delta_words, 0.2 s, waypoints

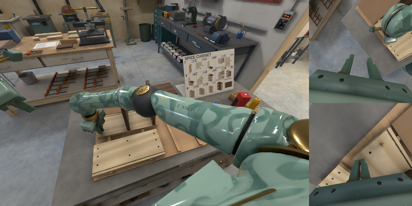R -279 535 332, 0 100 0, 24 0 97, 6. L -411 265 263, -19 92 33, 77 35 -53, 40. Base. Head -30 45. Camera 1452, 0 71 71, 100 0 0

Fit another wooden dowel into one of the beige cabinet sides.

R right 2 down 13 tipaway 0 close 6 L left 1 down 1 away 2 tipaway 0 B500500500 E501500
